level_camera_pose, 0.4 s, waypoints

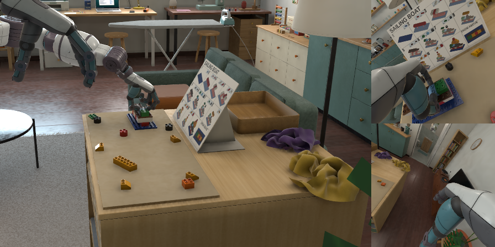R -260 251 951, -1 100 0, 100 1 -1, 119, tips 21 -14 152, 30 130 154, 6 130 155. L -168 666 1959, -3 100 0, -95 -3 -31, 14, tips 25 -35 132, 27 -81 135, 9 -56 78. Base. Camera 736, 1 35 94, 100 -2 0
R435563488499600500600501499119t500500500i500500500m500500500 L458667740497600500405497469014t500500500i500500500m500500500 B500500500

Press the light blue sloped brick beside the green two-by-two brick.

L458667740497600500405497468012
